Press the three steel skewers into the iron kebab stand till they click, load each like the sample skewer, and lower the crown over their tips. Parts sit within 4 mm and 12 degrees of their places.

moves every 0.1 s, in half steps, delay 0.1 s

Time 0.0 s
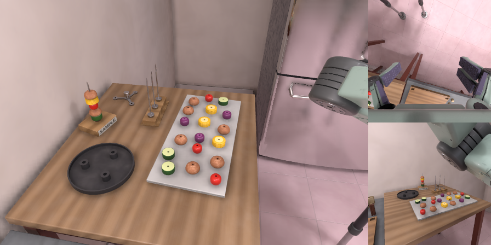C539 R616605288500600500517500402120e579571366

hold
B501498500
B505494500
B511487500
B517480500
B522473500
B527468501
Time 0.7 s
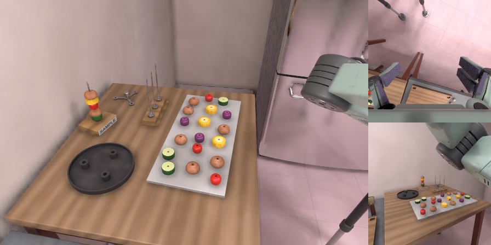C539 R610606293500600500517500402120e572571372

B530464501
B533461501
B535458500
B536458500
B536456501
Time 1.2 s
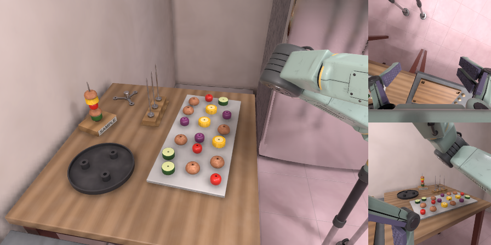C539 R593605307500600500518500402120e556571385

B536457501
B534459501
B531463500
B527468500
B523473500
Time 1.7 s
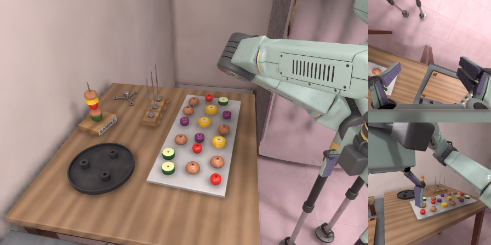C539 R571606325500600500518500402120e535571403

B518478501
B513484500
B507491500
hold
hold
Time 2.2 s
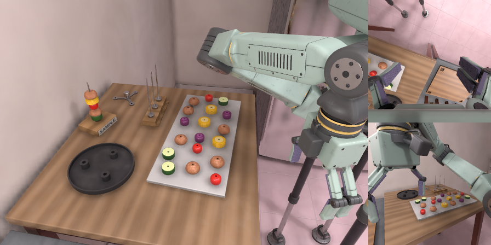C539 R561606334500600500518500402120e524571411

hold
hold
hold
hold
R500500500500546500500
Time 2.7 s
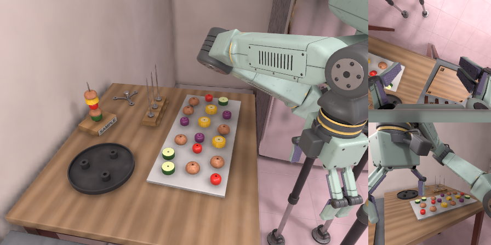C539 R561606333500600500518500402120e525571411

R500500500500592500500e519470519
R500500500500612500500e509486509
R500500500500612500500e500500500
R500500500500614500500e498502499
R500500500500618500500e496506498
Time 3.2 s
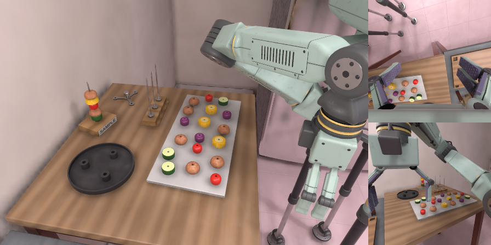C539 R561606333500600500450500414120e527567413

R500500500500616500500e500500500
R496500503500608500460e502498508
R484498521498578499460
R467498544496548500460
R449498566493534501460e510528592
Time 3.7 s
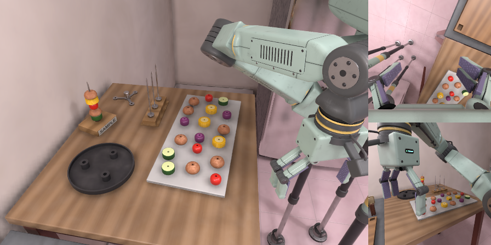C539 R559605336500600499400500493115e528568420

R438498578493534501460
R434496585493538501460
R433496587493538501460
R433496587493538501460
R434498585495538502460e560518596
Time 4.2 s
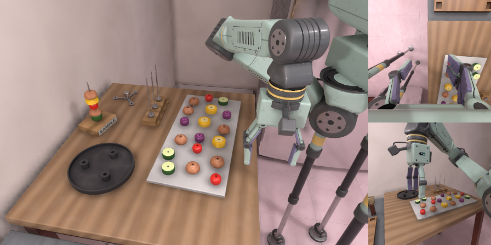C539 R543605357498600492403501526079e535578447

R432496584495540504460e574502591
R433496587495540504460e572508582
R434496585493538505464e576504570
R431498586494538506500e581496564
R432496584494538506500e568498547
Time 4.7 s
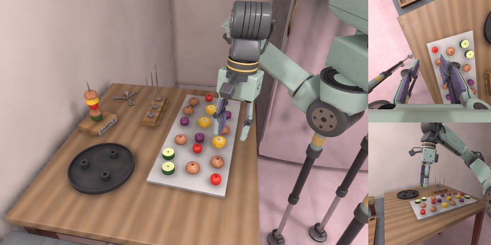C539 R526604379492599487418501557040e555579468

R431496588494540506500
R431496586494540506500
R434496585496538507500
R433496587498540508500
R431496588498540508500
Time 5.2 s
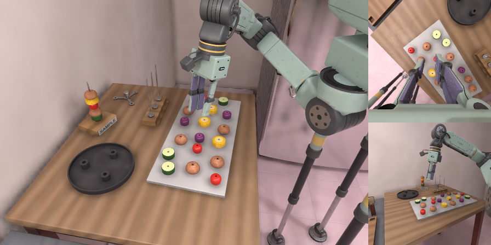C539 R509603401483598487442501582026e567583476

R431496588498540508500
R431496586498540508500
R431496586497540510500
R433498582498538508500
R445498568500532509500
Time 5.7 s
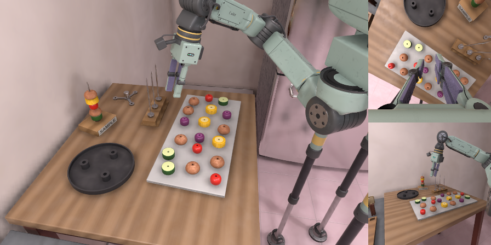C539 R492602424473596492474501597026e572583479

R457498550501522507500
R464496542502520505500
R465498540500520504500
R467498541500520504500
R467498541502518505500
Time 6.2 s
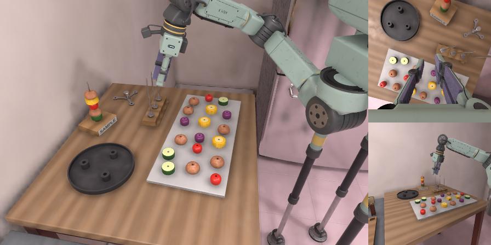C539 R481601437467595498495501600026e572582478

R467498541502518505500
R466498543502520505500
R463498548500522504500
R463496548502522505500
R475498534501516503500
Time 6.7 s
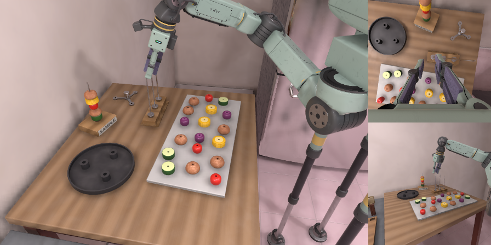C539 R473601447464593504511500599026e570581477

R491500513501506503500
hold
hold
R497516496
R494536494
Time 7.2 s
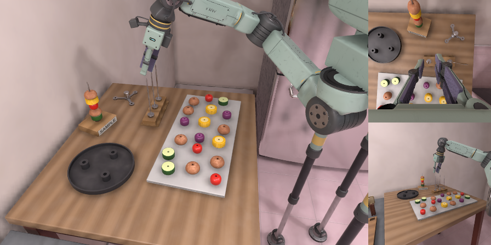C539 R470601452463593507518500598026e570581477

R496564495
R498580499
R500596500e508556520
R500600500
R501606498
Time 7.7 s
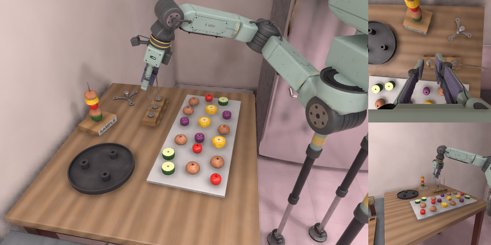C539 R469620451463593507518500598026e571593481

R500598500
R502582501
R502564501
R500534500
hold
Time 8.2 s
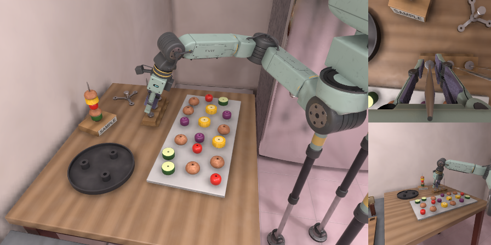C539 R469640451463593507518500598026e573601483

R500500500
R500500500500500500474
hold
hold
hold
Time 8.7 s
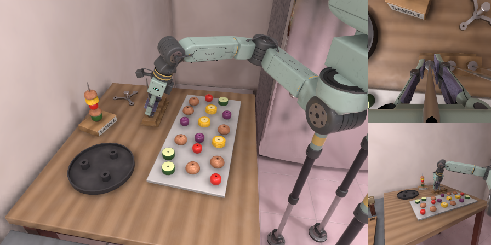C539 R469642451463593507518500598012e573602483

hold
hold
hold
hold
hold
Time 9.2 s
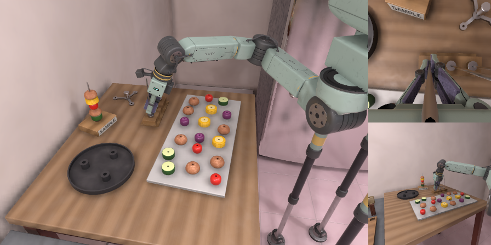C539 R469642451463593507518500598004e573602483

hold
hold
hold
R500474500
R497452494
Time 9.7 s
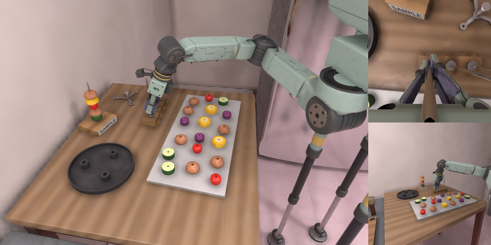C539 R469642451463593507518500598004e573602483

R490446472
R480460444
R469480418
R462494401
R460504392
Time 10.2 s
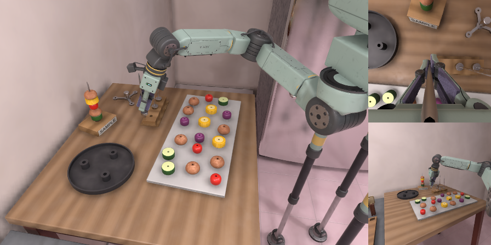C539 R464632438463593507518500598004e565595479

R460506392
R457504389
R459506390
R458504391
R459504390
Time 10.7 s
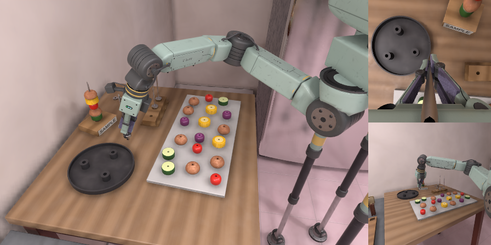C539 R452633408463593507518500598004e542592462

R459504390
R461506395
R465506409e451508431
R472506426
R484506458
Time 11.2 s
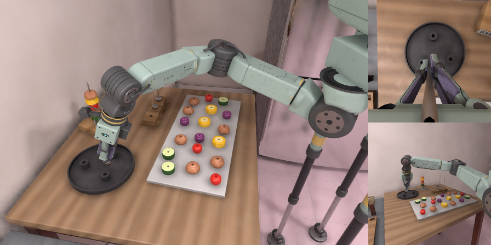C539 R443635384463593507518500598004e529591446

hold
hold
hold
R500504500
R500508500
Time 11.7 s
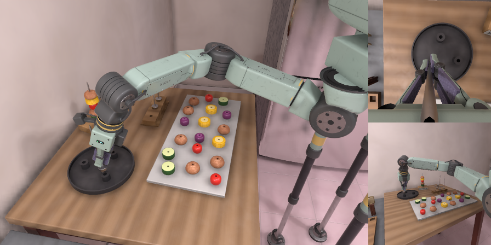C539 R442635381463593507518500598004e527592441

R500512500
R500512500
R500514500
R500514500
R502510501
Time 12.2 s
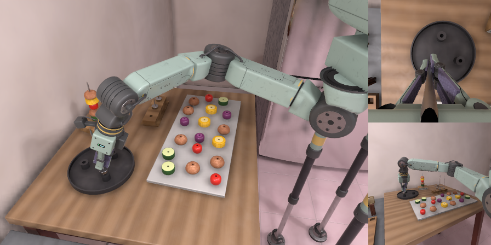C539 R442639381463593507518500598004e527594442

hold
hold
hold
R500510500
R500518500
R500526500
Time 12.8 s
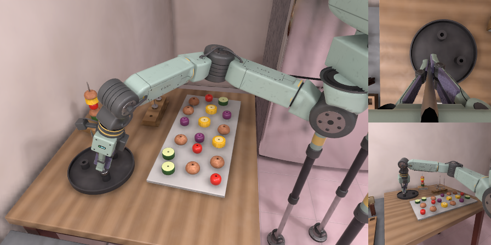C539 R442641381463593506518500598004e527595442

R500528500
R500536500
R500542500
R498532499
R499514502
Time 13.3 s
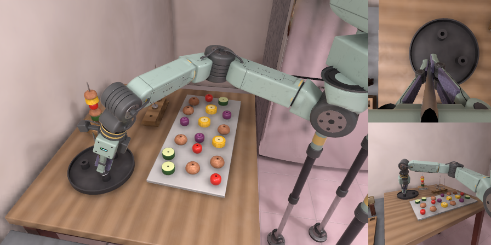C539 R442642381461592506518501598004e527595443

R499500502
R500490500
R500488500
hold
hold
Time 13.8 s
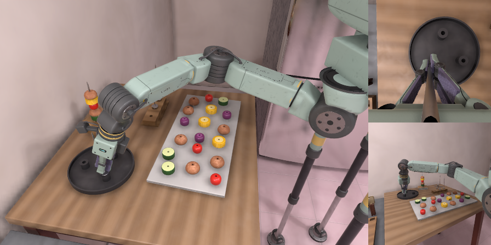C539 R442642381463593507518500598004e527595442

R500494500
R500498500500500500518
hold
hold
hold
hold
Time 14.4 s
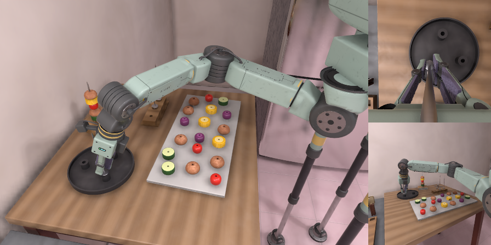C539 R442641381463593507518500598024e526595442

hold
R500496500
R500468500
R500432500
R502402501
R500386500500500500503
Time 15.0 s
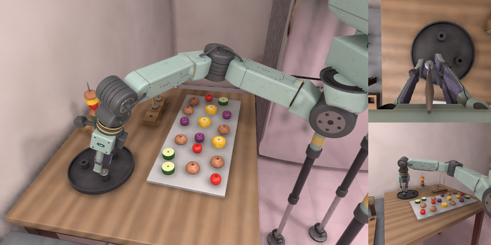C539 R442633381463593507518500598024e527589440

R500382500
R502388501
R504404509
R506422523
R516454554500502500500
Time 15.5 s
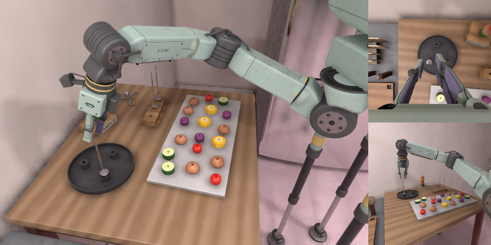C539 R443607381464593506518500598027e529578435

R528474588500504500500
R535488609500506500500
R536492615500506500500e551508579
R536494610500506500500e551514575
R536494610500506500500e554510569
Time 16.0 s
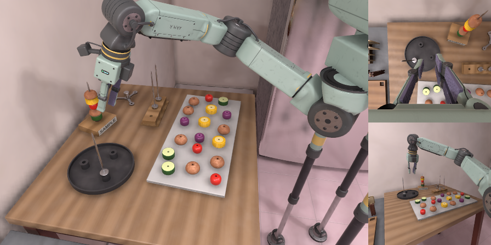C539 R450599405463593508521500598027e541577453

R535492612501506498500
R536492610501506498500
R536492610501506498500
R537492613500506500500
R535492609500506500500
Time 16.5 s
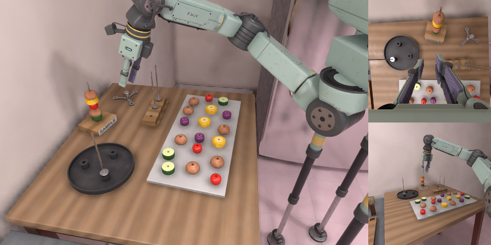C539 R460597434464593510527500596027e556578468

R535494612500506500500
R536494610501506498500
R536496610501506498500
R536502610500506500500
R535512605500506500500
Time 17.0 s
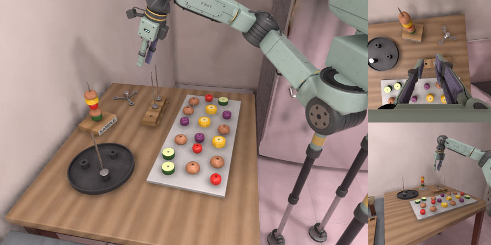C539 R469596460464593511531500595027e568580476

R527524585
R516532554501504498500
R508524527
hold
hold
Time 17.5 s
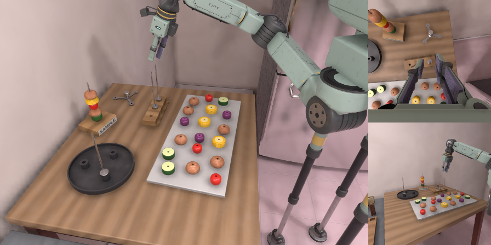C539 R475601478465593512534500594027e576585481

R499500497
hold
hold
R500520500e503520506
R498546499
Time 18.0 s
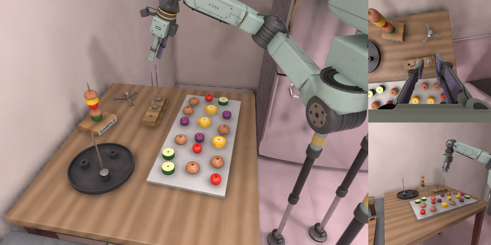C539 R475601478465593513534500594027e576586481

R497572501
R498588499
R500596500501500503500
R500598500
R500598500500500500500
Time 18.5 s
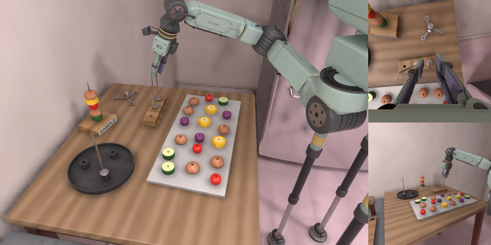C539 R474622478464593513534500594027e580598485

R500592500
R501578498
R500556500
R502532501
hold
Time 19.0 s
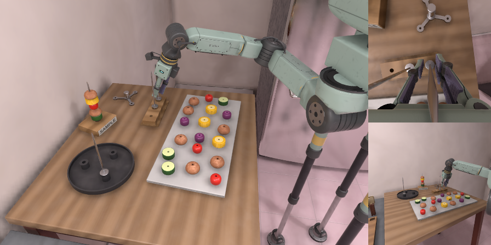C539 R474640478465593513534500594027e582606487

hold
R500500500500500500473
hold
hold
hold
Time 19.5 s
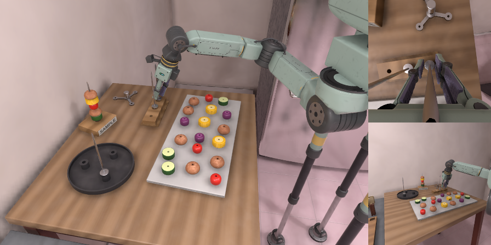C539 R474642478465593513535500594024e582607487

hold
hold
hold
hold
hold
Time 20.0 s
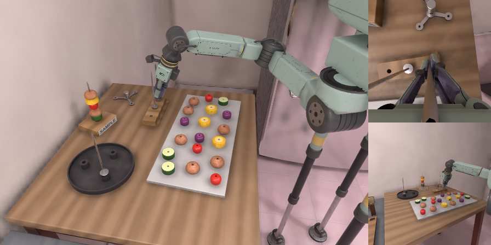C539 R474642478465593513534500594004e582607487

hold
hold
hold
R500470500
R498440499
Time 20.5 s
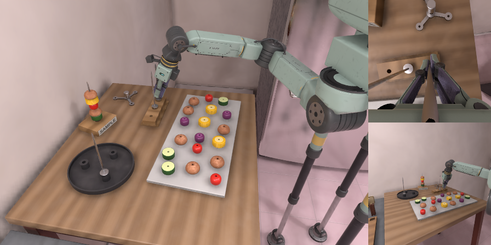C539 R474642478465593513535500594004e582606487

R498410495500498500500
R494396490
R491388486500496500500
R488388480500494500500
R485392474500492500500
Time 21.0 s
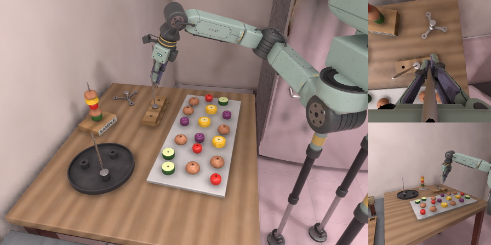C539 R473617476465593512532500595004e577592483

R479402466500490500500e459452471
R467428446500484500500
R455468426500478500500
R448510415502476501500
R447532413501474503500
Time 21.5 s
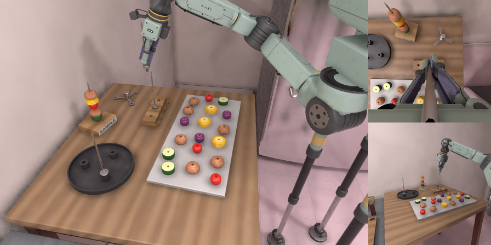C539 R465600463464593507519500598004e564584476

R448544411499474502500
R446546410500474500500
R446546410500474500500
R446546410500474500500
R446546410499472502500
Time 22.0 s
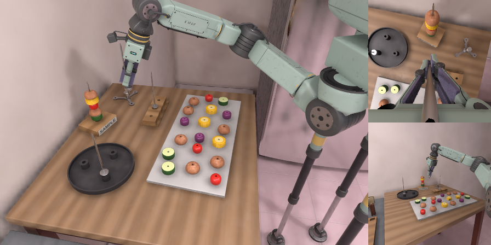C539 R451611440463593499496500600004e550590468

R447544413499474502500
R448544411499474502500
R449546409500474500500
R446546410500474500500
R448544411499474502500
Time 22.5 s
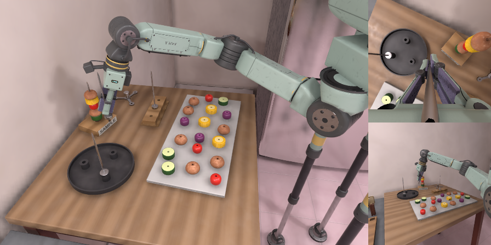C539 R439622419464593491475500597004e539594459

R448544411499474502500
R449544414501474503500
R455538426501478503500
R467532444499484502500
R480518469499490502500
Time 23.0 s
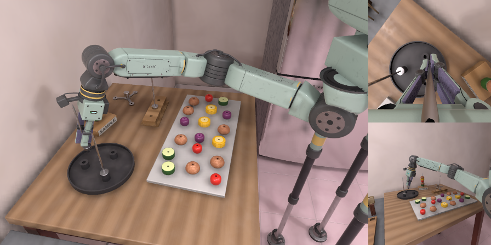C539 R425634395467593482452500588004e525600440

R492506489
R500498500500500500500
hold
hold
R500504500
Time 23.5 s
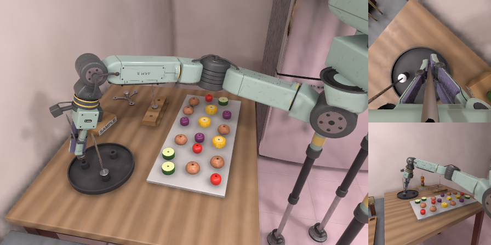C539 R423635393467593481450500587004e524600439

R500508500
R500512500
R500512500
R500514500
R500516500
